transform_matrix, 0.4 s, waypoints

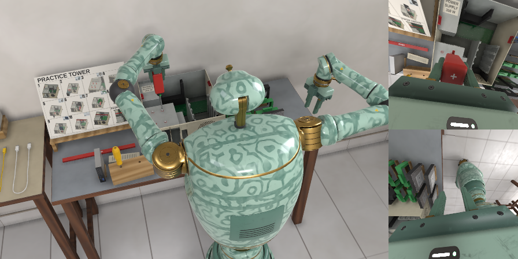R 323 -388 1081, -6 20 -98, -94 -33 -1, 38. L 629 210 1134, 21 1 -98, 3 -100 0, 42. Base. Camera -829 279 2238, 70 -10 -70, -20 -98 -6
right matrix: 0.328 -0.943 -0.058 0.323 -0.922 -0.333 0.198 -0.388 -0.206 -0.012 -0.979 1.081; gripper: 0.038
left matrix: 0.978 0.026 0.207 0.629 0.025 -1.000 0.008 0.210 0.208 -0.003 -0.978 1.134; gripper: 0.042
base: 0.000 0.000 0.000

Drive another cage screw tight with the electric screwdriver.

right matrix: 0.328 -0.943 -0.058 0.322 -0.922 -0.333 0.198 -0.388 -0.205 -0.012 -0.979 1.081
left matrix: 0.978 0.027 0.208 0.629 0.026 -1.000 0.008 0.210 0.208 -0.002 -0.978 1.122; gripper: 0.031
base: 0.000 0.000 -0.001
